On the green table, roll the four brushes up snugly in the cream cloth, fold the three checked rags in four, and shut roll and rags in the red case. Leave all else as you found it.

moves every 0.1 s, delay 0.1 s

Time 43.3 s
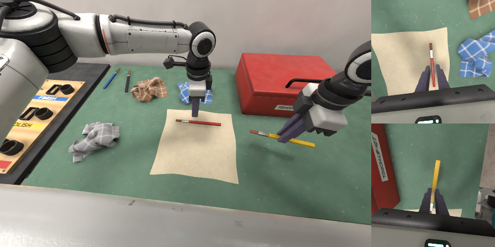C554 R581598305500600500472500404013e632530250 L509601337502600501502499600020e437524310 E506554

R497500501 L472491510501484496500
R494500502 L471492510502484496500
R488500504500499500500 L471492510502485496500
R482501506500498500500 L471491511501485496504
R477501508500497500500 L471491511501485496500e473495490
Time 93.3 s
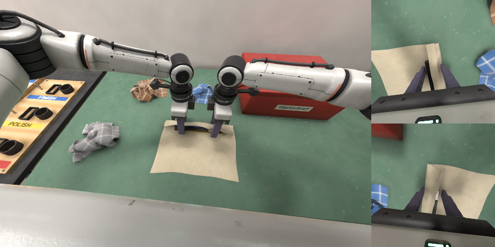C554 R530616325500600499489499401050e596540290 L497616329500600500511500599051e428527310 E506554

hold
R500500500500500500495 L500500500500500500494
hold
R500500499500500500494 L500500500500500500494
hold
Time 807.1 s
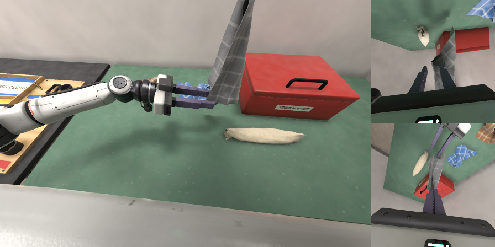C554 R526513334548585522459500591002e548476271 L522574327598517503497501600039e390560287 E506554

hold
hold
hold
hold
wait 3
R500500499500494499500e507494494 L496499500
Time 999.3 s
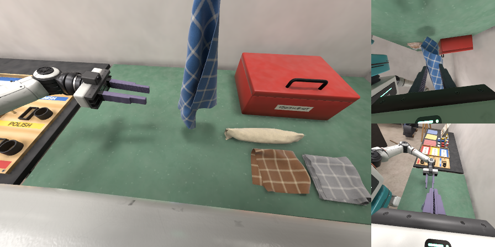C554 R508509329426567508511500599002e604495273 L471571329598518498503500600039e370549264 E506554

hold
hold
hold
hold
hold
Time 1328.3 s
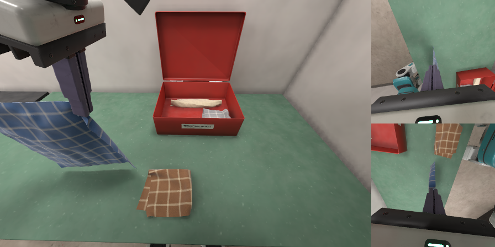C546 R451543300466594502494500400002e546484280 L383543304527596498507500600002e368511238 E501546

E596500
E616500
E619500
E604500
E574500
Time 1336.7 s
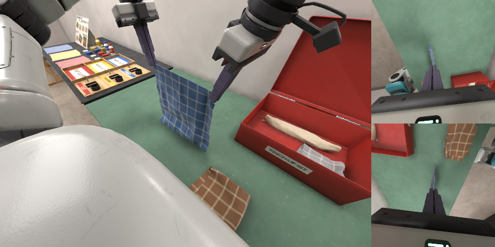C546 R520553326478594525429502430002e570492242 L470551377521596482571498570002e415511331 E543546

R510504509501500499500 L509504509501499499500e507502505
R509505509 L509505509e507504505
R509507509501500499500 L508508510501500499500
R510510509501500499500 L509510510
R511511510 L510510510502500499500
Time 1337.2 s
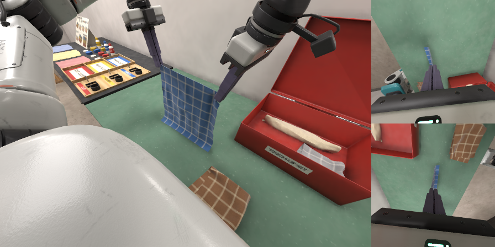C546 R525557331479594526429504430002e570495245 L475554382522596484571496570002e420511333 E543546

R511511509501500499500e499504503 L510511510
R510511509501500498500e498503502 L509511510501500499500
R509511509 L509511510501500499500
R510511509501500499500 L510511510502500499500
R511511510502501499500 L510511510502500499500
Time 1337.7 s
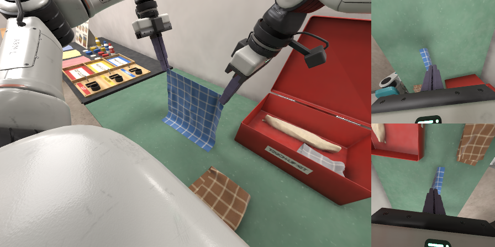C546 R531563336481594527429506430002e570499247 L480560388523596485571494570002e425512336 E543546

R511511510 L509510509
R510511509501500498500 L509511510501499498500
R509512508 L508513509
R507514507501500499500 L507514508502500499500
R508514507501500499500 L507514507
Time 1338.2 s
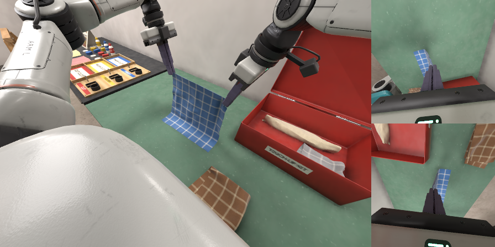C546 R536570341483594529429509430002e571504250 L485567393525596487571491570002e429514338 E543546

R508514507501500499500 L507514507501500499500
R507515507501500499500 L507514508501500499500
R507515507501500499500e499506503 L507515508501500499500
R508514507501500499500 L507515508
R508514507501500499500 L506514507502500499500
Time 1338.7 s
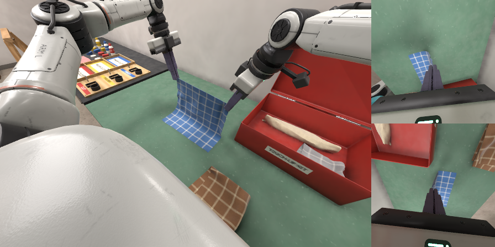C546 R540578345484594531429511430002e571509252 L489575397527596488571489570002e433516340 E543546

R507515507501500499500 L507514507
R507514507501500499500 L506514507501500499500
R507514507501501499500 L507514508501500499500
R507514506501500499500 L506514507
R505508504501500499500 L504509504
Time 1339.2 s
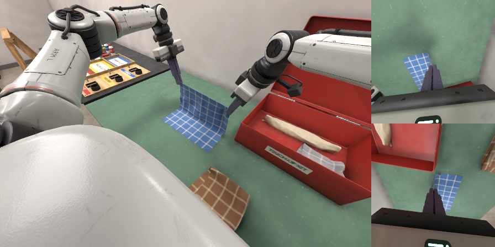C546 R543586349485593532429513430002e571515254 L493583400528595490571487569002e436520342 E543546

hold
hold
R500500499
hold
hold
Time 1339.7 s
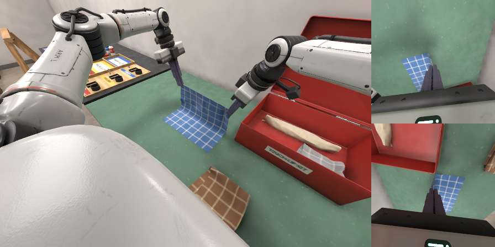C546 R544587350485593533429514431002e571516255 L494584401528595490571486569002e438521342 E543546

hold
hold
hold
hold
hold
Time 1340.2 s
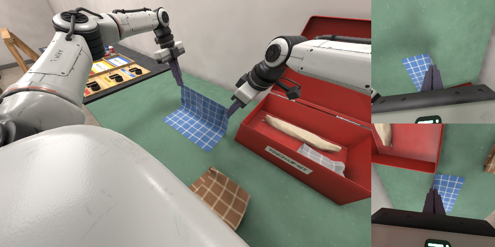C546 R544587350485593533429514431002e571516255 L494584401528595490571486569002e438521342 E543546

hold
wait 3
R498502498 L496502498501499499500
R495505495501500499500 L493505494
R494506494 L492506493
R494506495 L493506493
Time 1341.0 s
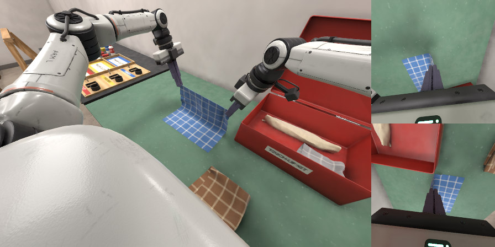C546 R543588349486593533429514431002e572516254 L493585400529595491570485570002e434521341 E543546

R495506495 L493507493500501499500
R494506494e501495497 L492507492
R494505494501500499500e500493498 L492506492500500499500
R494505495e501496498 L493506492
R494508494e501497498 L492508491501500499500
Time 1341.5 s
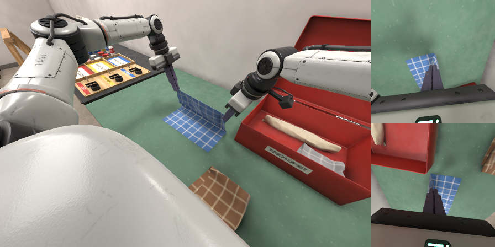C546 R540591346487593534430516431002e573513253 L489589395530595491570484569002e426523339 E543546

R493511493501499499500 L491511491
R492511492 L490512490
R492510492501500499500 L490512490500500499500
R493511493 L491511490501500499500
R492511493 L490511491501500499500
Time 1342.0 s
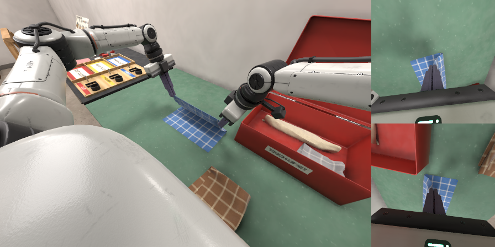C546 R536597342488593536430518431002e573511252 L484594390531595492570482569002e417527336 E543546

R492511492501500499500 L490511491
R493511492e502502500 L490512491500500499500
R493511493e503505501 L491512491501500499500
R494511493e503506501 L493512492
R493511493500500499500e503508501 L493512493501500499500
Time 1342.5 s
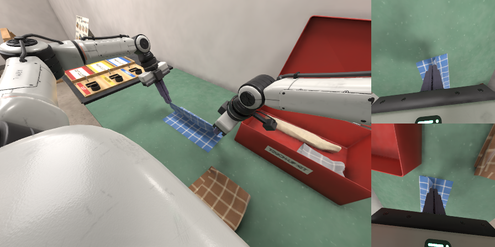C546 R532603338489592537430519431002e573512252 L479601385533594494569480569002e409531331 E543546

R493511494501500499500 L493512493
R493511494 L492512493501500499500
R494511494e500503501 L493512493
R494511494e503508501 L493512494501500499500
R494511494e502507501 L493512494
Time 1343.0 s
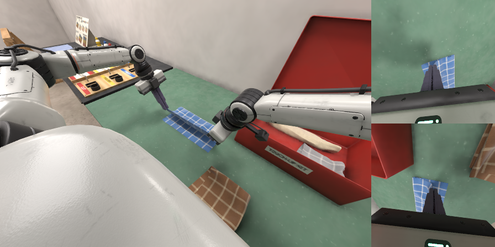C546 R529608335490592538430521431002e574515253 L475607382534594495569478569002e403535327 E543546

R495509495501500499500e501506501 L495510495
R496507496e501505501 L496508496501500499500
R497507497e502507501 L497507497
R498507497e502507501 L497507497
R498507497501500499500e500504501 L497508497
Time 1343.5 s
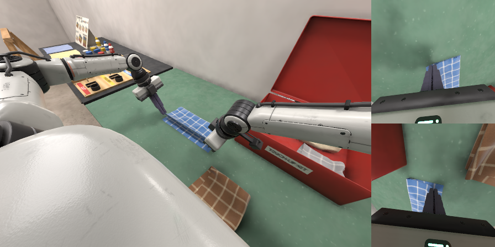C546 R526614332490592539431522431002e575519254 L472613379536593497569476568002e400538324 E543546

R498506498 L497507497501500499500
L498504499
hold
R500500500
hold
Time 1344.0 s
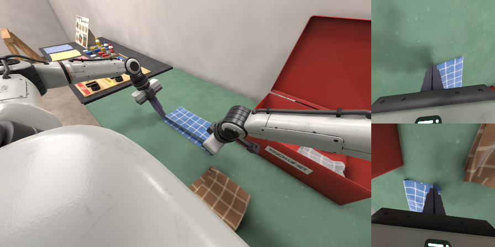C546 R525616331491591539431523431002e575520254 L471616378537593497569475568002e399539323 E543546

R500500500500500500510 L500500500500500500510
R500499500500500500508 L499499500500500500508
R500499499500500500518 L499499500500500500516
R500498499 L499498499
R500498500500500500518 L499498499500500500525
R500498500
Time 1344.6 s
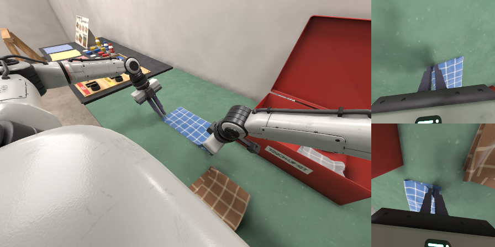C546 R525616331491592539431523431016e575520254 L470615377536593497569475568018e398539323 E543546

R500499500500500500513 L499499500499500501509
R500499499 L499498499
R500497499 L499497499
R500491497499500501500 L497491500
R501484495498499502504 L496485501499499501503
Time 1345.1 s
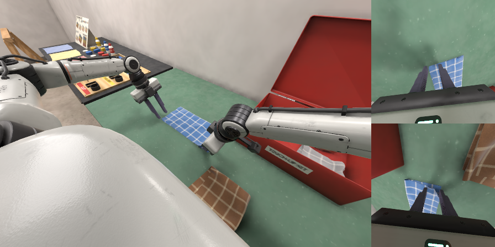C546 R525614330491592539431522431040e575519254 L470614377535593496569476569035e398539323 E543546

R502481494498498502500 L496483501498499502500
R502482494497498502500 L496483502498499502500
R501482494497499502500 L496482502498498501500
R502482493497498502500e507491493 L497483501498497501505
R508483488497493500500 L502487499497493502500
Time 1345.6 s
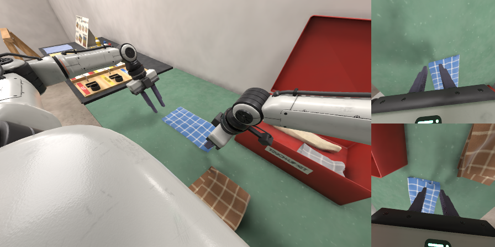C546 R526604327486593535432517429044e580516250 L467604378534594495567480571043e398538323 E543546

R514486482496488499503 L508492499498488503503
R518488478496486498500 L511494498498486504500
R518488478496486498504 L512493498498486504504
R517487478495486498500 L512493498498486503500
R517487478495486498500 L511494498498485503503
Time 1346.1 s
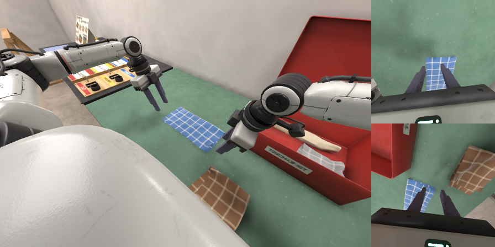C546 R534597317482595525450513414048e589514243 L472600377529596498550487586050e400537324 E543546

R517488478496486498500e513497486 L511494498498485503500
R518488479496486498500e511495486 L511494498498486503503
R518487479495486498500e510496487 L511493497498486504500
R518486478495486498503e509496488 L511493498498485504504
R518487478496486498500 L511493498498485503500
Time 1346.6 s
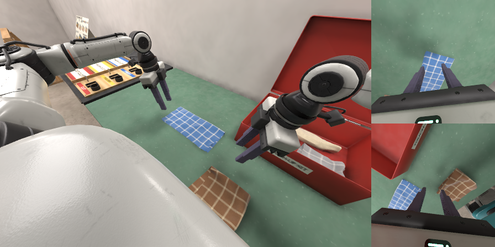C546 R544589305480597512476507403048e596512235 L478596376522597502525493597060e404534328 E543546

R518488478496486498500 L512494497498486503500
R519493476498485497500 L513497496498485503500
R520498473501484496500 L513501494498485503505
R521500472502484497500e515498475 L514502494497485503500
R520500472502484497500 L514502494497484503503
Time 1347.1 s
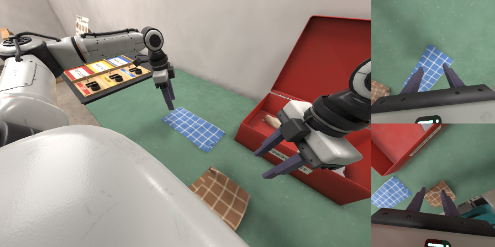C546 R554585291484599505505505400051e603512226 L485594374516599504497497600065e409530332 E543546

R520500472502484497500 L514502494497484503500
R521500473502484497500 L514502493497485503503
R521500473501484497500 L514501493498485502500e516490507
R520500473501484496500 L514501494498485502503
R520500472502484496500e509501470 L514501494497485503500
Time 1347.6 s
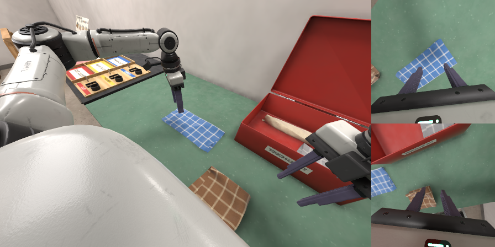C546 R566585276488599504535508407051e611513210 L493595370510599502467501594074e418526336 E543546

R520500472502483497500e508502468 L514502493497484503503
R521500473502483497500 L514502493497484503500
R520500473502484497500 L514501493497485502500
R520500472501484497500 L514501494498485502500
R519500474501485497500 L513501494498486503500
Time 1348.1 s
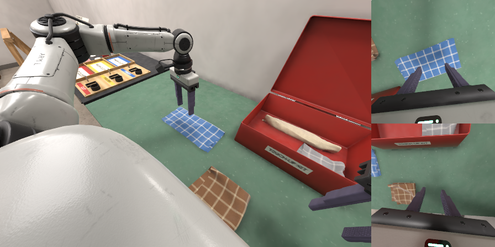C546 R577585261492600506563510423051e616516192 L501596367504600499441504580077e427522340 E543546

R511501484501491498500 L509501496498491502500
L503500499499497500503
R500500500
R500500500499500500500 L500500500
R501500500
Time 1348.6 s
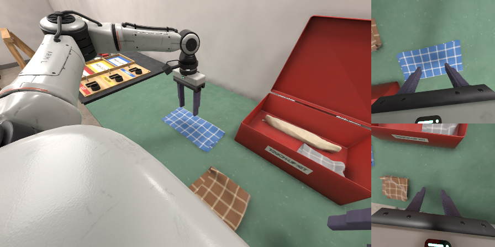C546 R581585255494600506572509431051e617518183 L504596365503600497432504573080e432521341 E543546

hold
hold
hold
L502507499501499500500
L504513498501498501500
L504516497
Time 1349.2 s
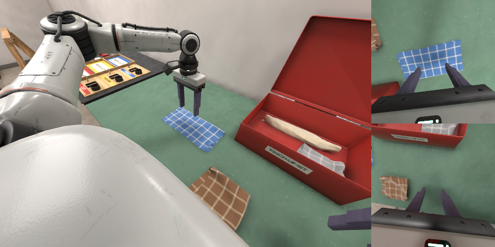C546 R581585255494600506572509431051e617518183 L504597365503600498432504573080e432522341 E543546

L504516497501498501500
L504516497501498501500
L505516497501498501500e508501502
L505516497501498501500e508501502
L505515497501498500500e507502502
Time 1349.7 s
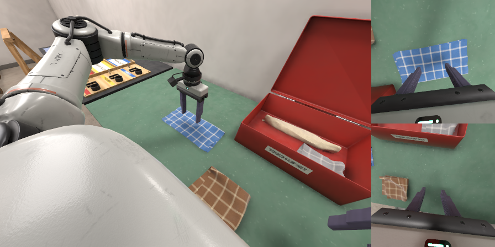C546 R581585255494600506572509431051e617518183 L507606364500600499429501570080e436523342 E543546

L502514497
L501512498
L501510499
L501510499
L501511499
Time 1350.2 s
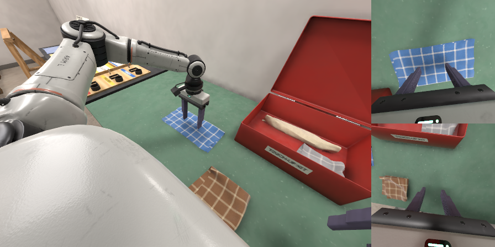C546 R581585255494600506572509431051e617518183 L508614362500600500428500569080e438525343 E543546

L501510499
L501506499
L500502500
hold
hold
L500501500
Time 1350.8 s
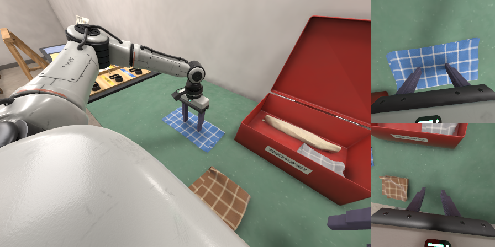C546 R581585255494600506572509431051e617518183 L508618362500600500428500569080e439527343 E543546

L500502500
L500503500
L500503500
L500503500
L500504500
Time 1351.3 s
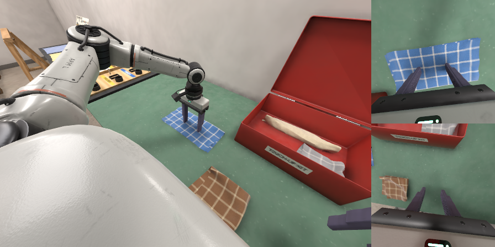C546 R581585255494600506572509431051e617518183 L508619362500600500428500569080e439527344 E543546

L500504500500500500495
L500504500
L500505500500500500493
L500505500500500500504
hold
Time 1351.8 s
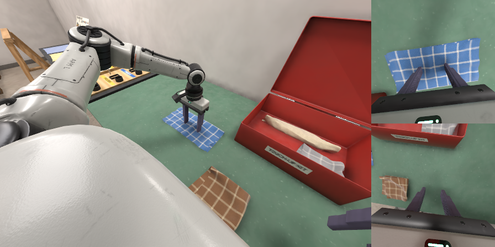C546 R581585255494600506572509431051e617518183 L509620362500600501428500569074e440528344 E543546

hold
L499505500500500500496
hold
L499506500
hold
L499505500499500501495
hold
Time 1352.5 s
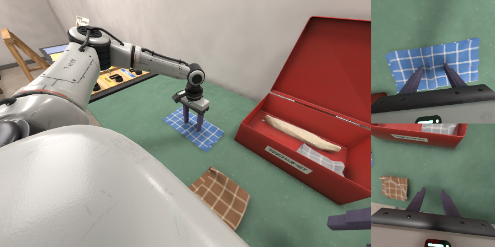C546 R581585255494600506572509431051e617518183 L509620362501600501428500569071e440528344 E543546

hold
L499506500500500500500
L499506500500500500496
L498505500
hold
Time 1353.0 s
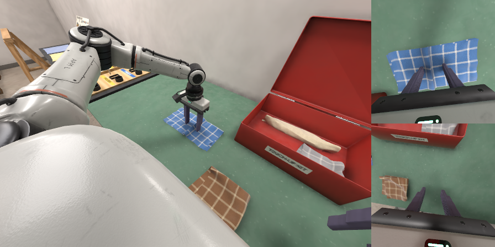C546 R581585255494600506572509431051e617518183 L509620362500600501428500569062e440528344 E543546

hold
L498505499500500500495
hold
hold
L498504500499500501500
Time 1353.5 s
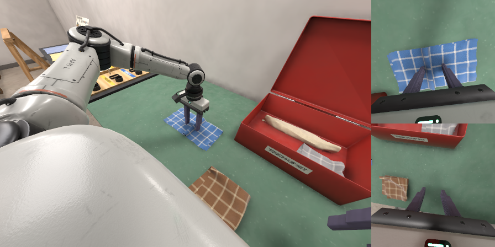C546 R581585255494600506572509431051e617518183 L509620362501600501428500569057e440528344 E543546

L498505500499500501496
hold
L499504499
hold
L499505499500500500495
hold
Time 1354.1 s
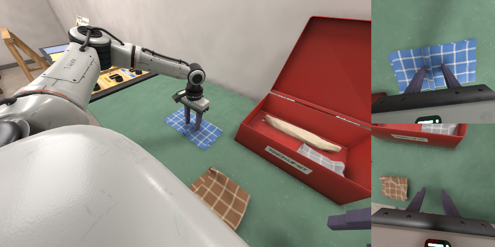C546 R581585255494600506572509431051e617518183 L509620362500600501428500569049e440528344 E543546

L498504500
hold
L498505500499500501496
hold
hold
hold
